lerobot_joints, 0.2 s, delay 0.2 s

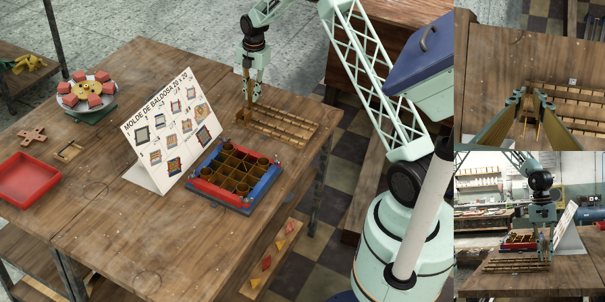R joints 27 49 89 0 42 62, 805 -401 69, 0 0 -100, -100 -2 0, 20. Torso joints 166. Base. Camera -54 1171 1403, 39 -62 -68, -85 -53 0
{"j1.pos": 27.4, "j2.pos": 49.1, "j3.pos": 88.5, "j4.pos": 0.1, "j5.pos": 42.1, "j6.pos": 61.7, "grip.pos": 11, "t1.pos": 165.5, "forward.pos": 0.0, "left.pos": 0.0, "turn_left.pos": 0.0}

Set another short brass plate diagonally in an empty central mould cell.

{"j1.pos": 27.4, "j2.pos": 49.1, "j3.pos": 88.5, "j4.pos": 0.1, "j5.pos": 42.1, "j6.pos": 61.7, "grip.pos": 0, "t1.pos": 165.6, "forward.pos": 0.0, "left.pos": 0.0, "turn_left.pos": 0.0}
